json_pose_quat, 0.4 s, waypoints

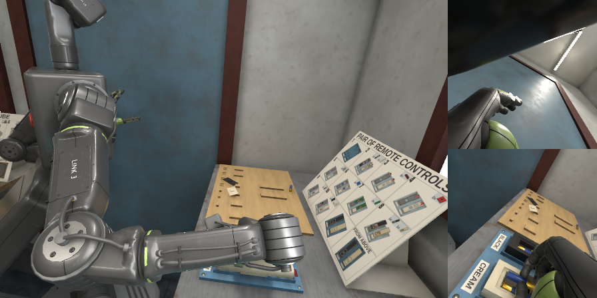R 275 -513 30, -5 25 -97, 64 75 16, 0, tips 17 35 106, 19 56 108, 7 44 66, -10 41 59, -22 40 54. L 217 147 264, 84 -24 49, 44 -24 -86, 96, tips 15 12 123, 21 -106 124, 4 -106 125, -13 -107 122, -28 -104 102. Base. Camera -18 -821 435, 56 76 -33, 81 -58 8
{"right": {"position": [0.275, -0.513, 0.030], "rotation": [0.068, -0.333, -0.934, -0.109], "gripper": 0.000, "thumb": [0.017, 0.035, 0.106], "index": [0.019, 0.056, 0.108], "middle": [0.007, 0.044, 0.066], "ring": [-0.010, 0.041, 0.059], "little": [-0.022, 0.040, 0.054]}, "left": {"position": [0.217, 0.147, 0.264], "rotation": [0.483, -0.325, 0.383, -0.717], "gripper": 0.096, "thumb": [0.015, 0.012, 0.123], "index": [0.021, -0.106, 0.124], "middle": [0.004, -0.106, 0.125], "ring": [-0.013, -0.107, 0.122], "little": [-0.028, -0.104, 0.102]}, "base": [0.000, 0.000, 0.000]}

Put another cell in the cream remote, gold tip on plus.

{"right": {"position": [0.275, -0.512, 0.028], "rotation": [0.068, -0.333, -0.934, -0.110], "gripper": 0.006, "thumb": [0.017, 0.030, 0.106], "index": [0.019, 0.060, 0.107], "middle": [0.007, 0.043, 0.067], "little": [-0.022, 0.040, 0.055]}}
